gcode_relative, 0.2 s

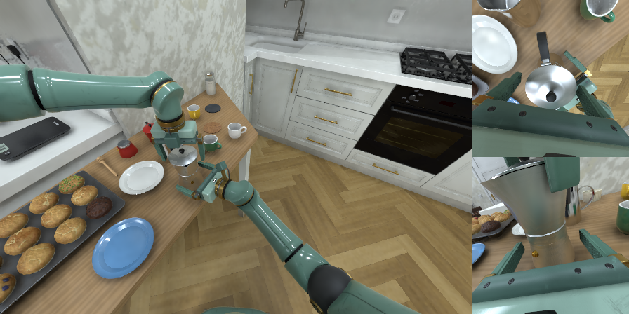R 513 178 37, 43 89 -14, 90 -43 0, 110. L 516 186 132, 0 0 -100, 6 -100 0, 110. Base. Camera 145 4 528, 69 3 -73, 5 -100 0

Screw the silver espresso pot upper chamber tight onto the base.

T1 G91 G1 X-11.1 Y-22.4 Z2.2 A-0.3 B0.3 C0.1 S110.0
T2 G91 G1 X-0.9 Y0.5 Z24.5 A0.0 B-0.5 C0.0 S110.0
